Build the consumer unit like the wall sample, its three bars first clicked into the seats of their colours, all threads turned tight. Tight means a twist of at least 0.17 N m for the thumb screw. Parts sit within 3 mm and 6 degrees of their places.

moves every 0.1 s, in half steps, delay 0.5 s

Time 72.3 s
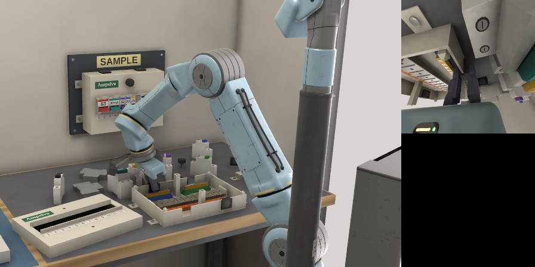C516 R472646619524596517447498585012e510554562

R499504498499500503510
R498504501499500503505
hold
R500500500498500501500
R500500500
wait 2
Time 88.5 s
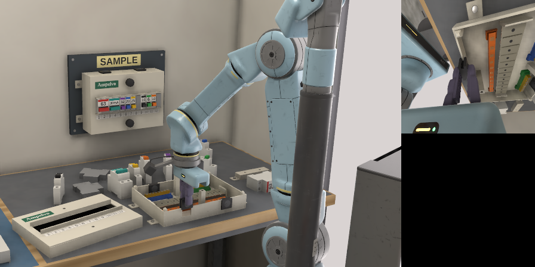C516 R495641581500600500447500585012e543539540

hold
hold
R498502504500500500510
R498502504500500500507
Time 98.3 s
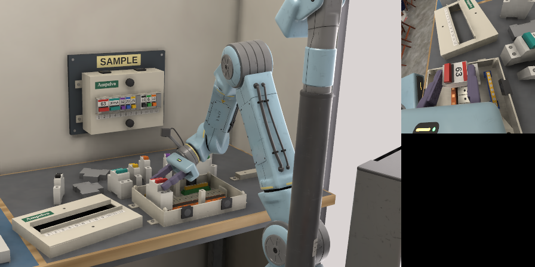C516 R474634599425547454447499585044e527550569

R499500498
R500498500
hold
hold
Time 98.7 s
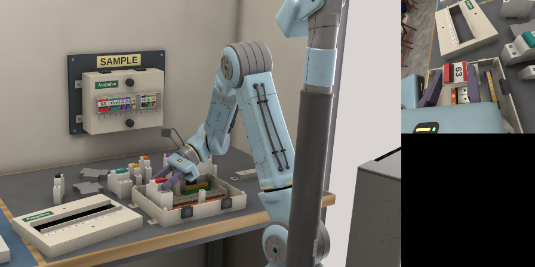C516 R474634599424546453448500585044e527550570

hold
R500488500
R500476500
R502470499
R500474500
R500484500
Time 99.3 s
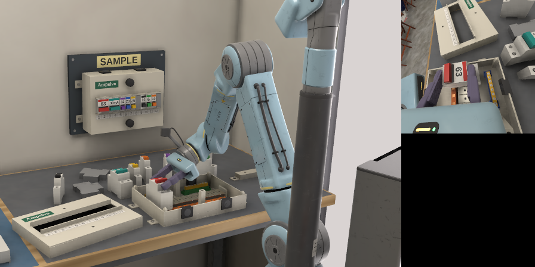C516 R474634599425547454448499585044e527550569

hold
hold
R500514500
R500526500
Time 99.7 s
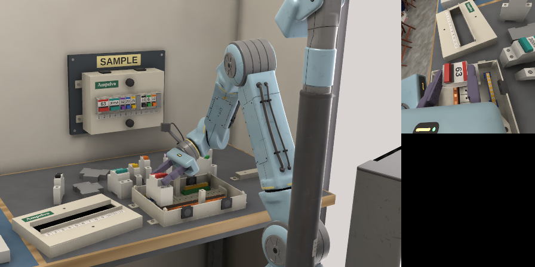C516 R474630599425548454448499585044e529548566

R500528500500500500500
R502522499
R500518500
R500516500
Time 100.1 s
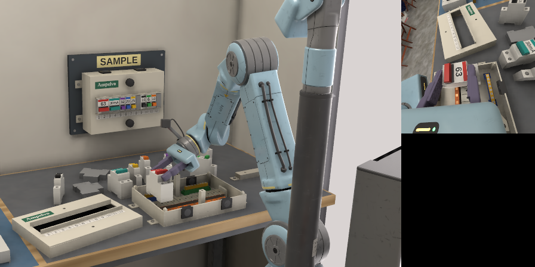C516 R474628599425547454448499585044e530548565

R500518500
R500524500
hold
hold
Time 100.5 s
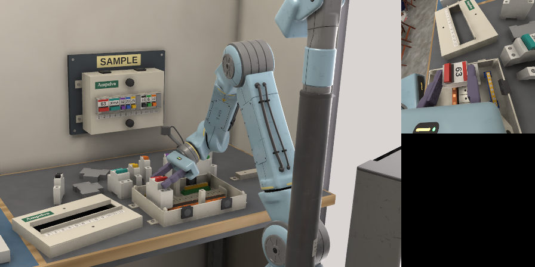C516 R474633599425547454447499585044e528550568

R500510500
R500500500
R500496500
hold
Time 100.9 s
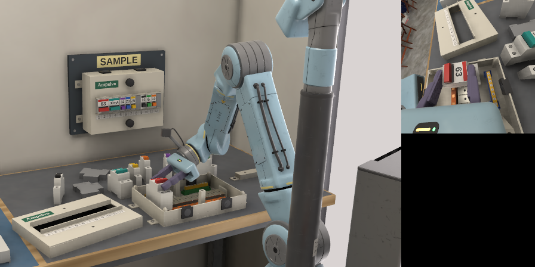C516 R474634599424546454448500585045e527550570

R501494502
hold
hold
R499496503502500499510
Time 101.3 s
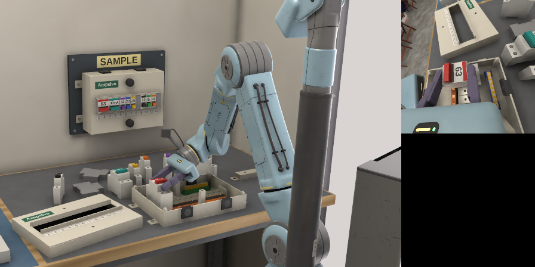C516 R474634599424546454448500585044e527550569

R498496504502500499507
R499498503
hold
hold
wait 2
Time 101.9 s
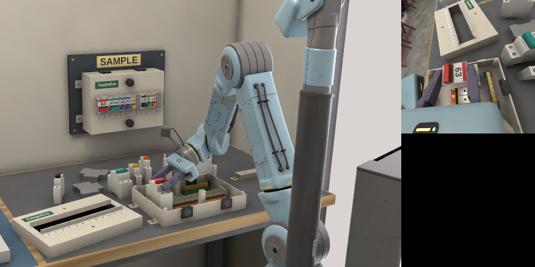C516 R474634599424547454448499585050e527550569

R501470502
R499444503502500499500
R490450511509498488500
R474476523518498475505
R458494535525498464500
R450498544530498456500
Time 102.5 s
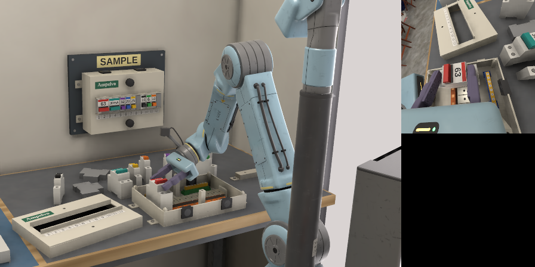C516 R474633599425547454448499585052e528549568

R442504551534498452500
R440504555536498448500
R440506555536498448500
R442508556535498449500
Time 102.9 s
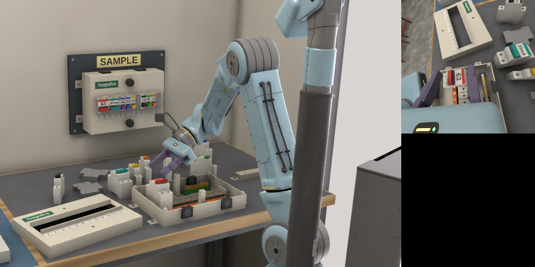C516 R470625603432561458447498584057e527547561

R447510551531498451500
R454514544528498457500
R469522533523498468500
R484526519514498480500
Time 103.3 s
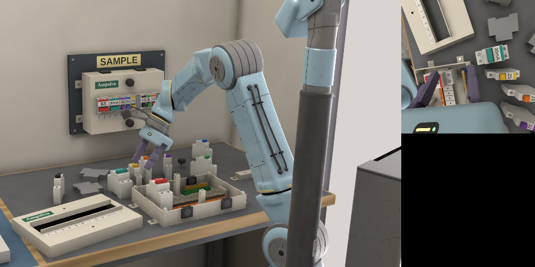C516 R458624614461589476444498583057e514552560

R493516509
R497508502502500496500
hold
hold
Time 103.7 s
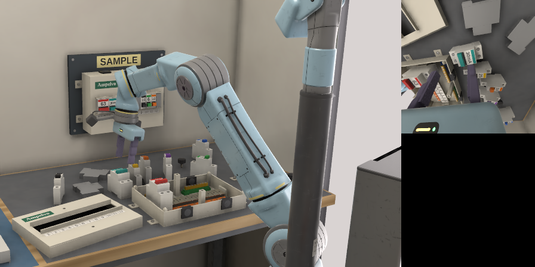C516 R447626625493600497442499582057e497562561

R502520499
R502538499
R499540498
R499534498
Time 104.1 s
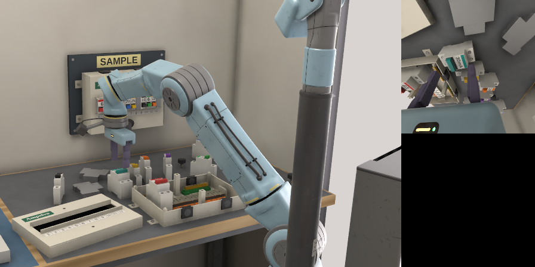C516 R446629626500600502442499581057e494564561

R500526500
R500518500500500500482
R502508499
R503502498
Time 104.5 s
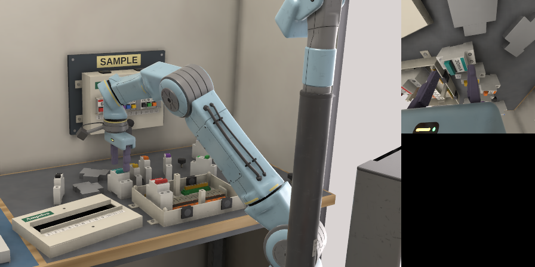C516 R446635626500600502442499581057e493566562

hold
R502500499
hold
hold
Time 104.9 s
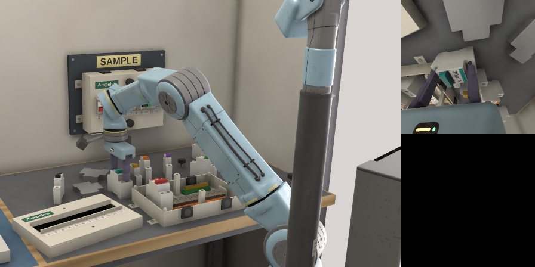C516 R446640626500600502442499581052e492566562

R500500500499500498490
Re492504495
R500500500500500500500
hold
hold
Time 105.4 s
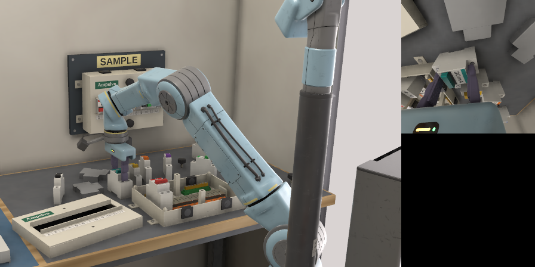C516 R446640626500600502442499581045e492566562

R500492500
R500480500
R500460500
R502442499
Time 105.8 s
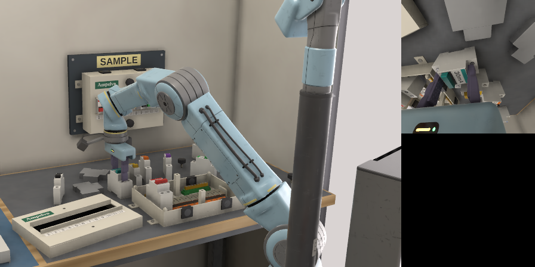C516 R446640626500600502442499581044e492566561

R504422495
R509408492500502500500
R521404488
R535410481500502500500
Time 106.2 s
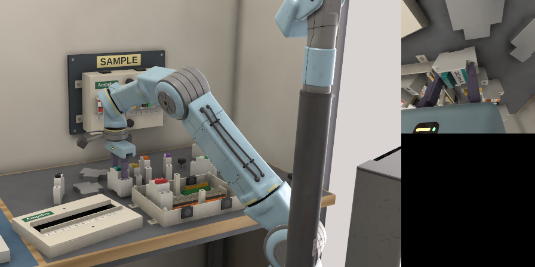C516 R446636626501600502442499581044e493565561

R551424472500504500500
R566440462
R579462457
R584486457499502498500
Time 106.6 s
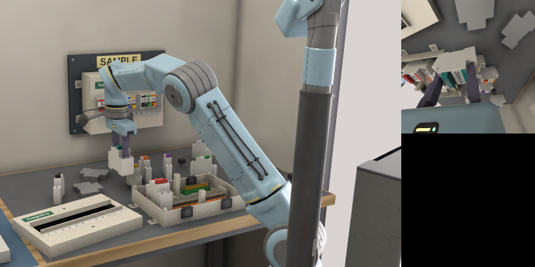C516 R449617624501600502442499582044e498560558

R585510456499504498500
R581530456
R569556463500502500500
R553574472500504500500
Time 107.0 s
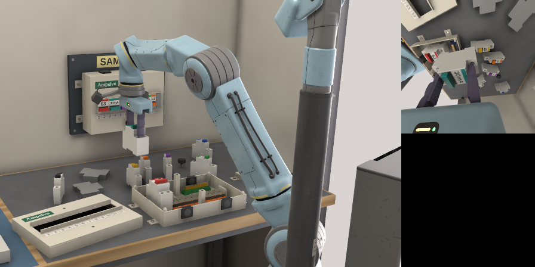C516 R462604617500600502444498583044e511550550

R532584483
R515578491497502499500
R505566497
R503546501
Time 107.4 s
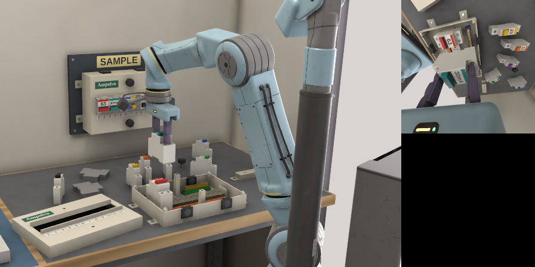C516 R479610608500600502446498584044e526542542

R503522501
R500506500
hold
hold
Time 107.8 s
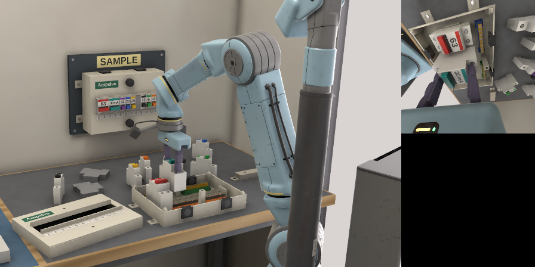C516 R484626605500600501447499585044e527542542

R496508498
R494520494
R494522494
R499520498
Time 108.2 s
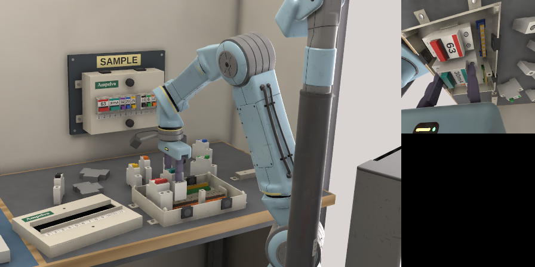C516 R484631605500600501447499585044e524543544

R500520500
R499522498
R500524500
R498534501
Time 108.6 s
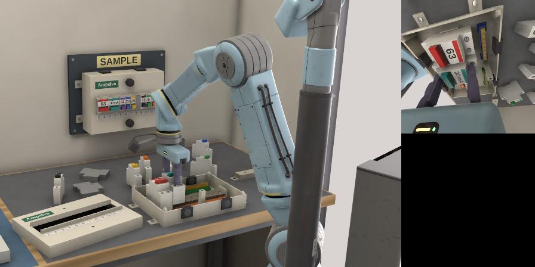C516 R483634605500600501447499585044e523544544

R498536501
R498532501
R498518501
R498504501
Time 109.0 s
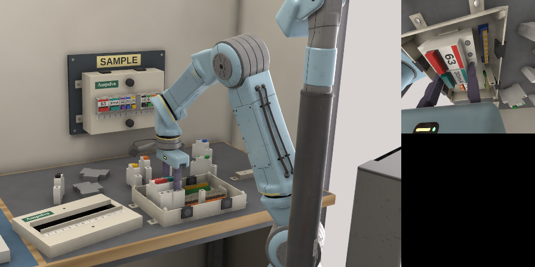C516 R483636604500600501447499585044e521544545

R498498501
R498494501
hold
hold
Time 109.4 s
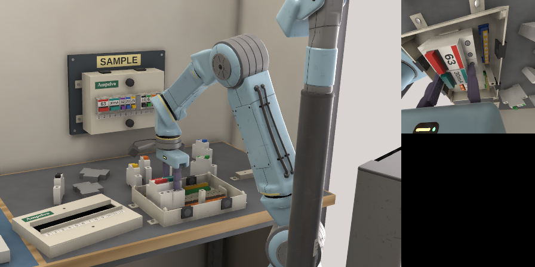C516 R483636604501600500447500585044e521545545

hold
R497496502503500501510
R497496502503500501507
hold
R499500503
hold
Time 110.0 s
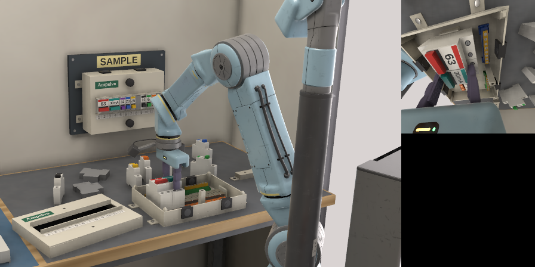C516 R483636604501600500447500585044e521544545

R500500500
hold
hold
hold
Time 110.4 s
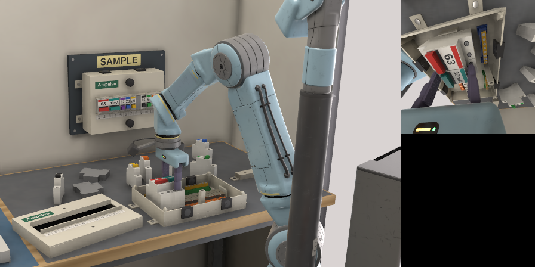C516 R482636605500600501447499585052e521544544

R500468500
R499440505500502500505
R498444536500508500500
R496468575500514500500
R494486599500518500500
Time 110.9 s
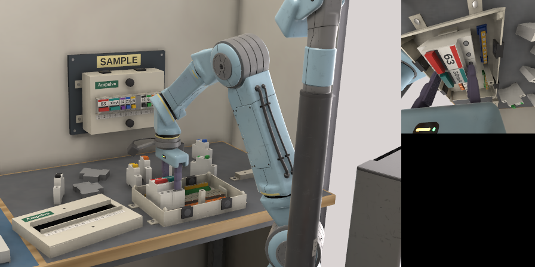C516 R482635605500600501447499585052e521544544

R496494605500520500500
R496500610500520500500
R494502611500520500500
R494504611501520502500
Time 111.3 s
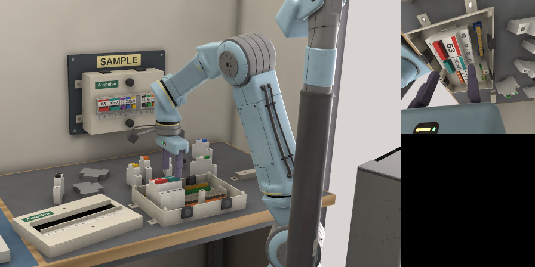C516 R482625610500600501451499587057e521545546

R495506608501520502500
R497508604501520502500
R497512595500518500500
R496520568500512500500
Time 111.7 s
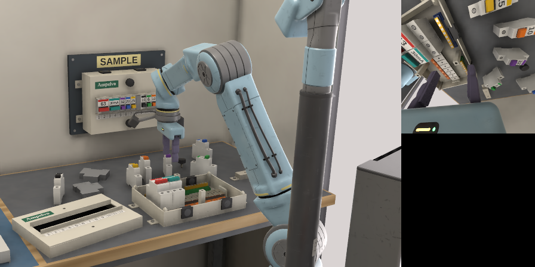C516 R481624633501600501464499593057e510554562

R497524542501508502500
R499514517503504501500
R500504504
hold
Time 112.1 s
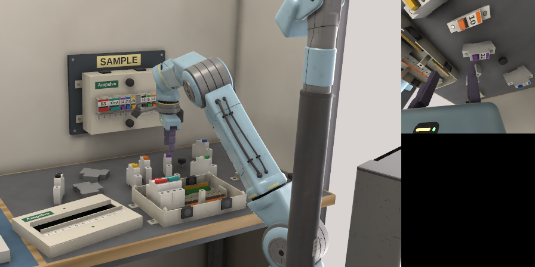C516 R481625656501600501479499598057e504568580

hold
R502520499
R501540497
R501544497
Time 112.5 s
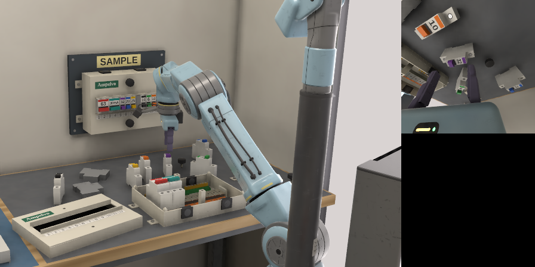C516 R480629664501600501484499599057e503572585

R501534497
R500526500
R498520501500500500482
R501510497
